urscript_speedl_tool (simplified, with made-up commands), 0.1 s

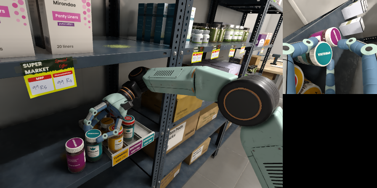R -131 321 412, -57 51 -65, -82 -43 38, 46, tips 0 -33 147, 22 13 145, -30 19 147. Base. Camera 1295, 3 40 91, 100 -8 0

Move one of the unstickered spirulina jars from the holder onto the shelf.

speedl(in_tool([-0.008, -0.005, 0.005, 0.00, 0.00, 0.00]), a=5)
rq_move(199)
set_thumb([0.000, 0.000, 0.000])
set_index([0.000, 0.000, 0.000])
set_middle([0.000, 0.000, 0.000])
set_base([0.000, 0.000, 0.00])
